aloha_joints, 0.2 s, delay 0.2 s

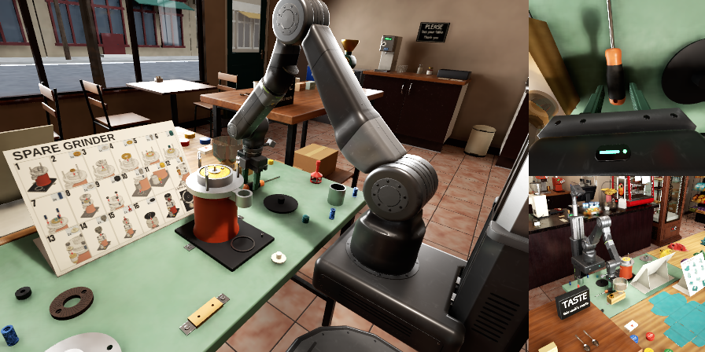R joints 4 51 87 0 38 90, 574 -100 30, 5 -1 -100, -100 7 -5, 46. Torso joints 407. Base. Camera -53 606 515, 56 -71 -43, -77 -64 5
[0.066, 0.892, 1.523, -0.005, 0.670, 1.579, 0.42, 0.407, 0.000, 0.000, 0.000]

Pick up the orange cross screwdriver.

[0.064, 0.921, 1.527, -0.006, 0.634, 1.580, 0.42, 0.407, 0.000, 0.000, 0.000]
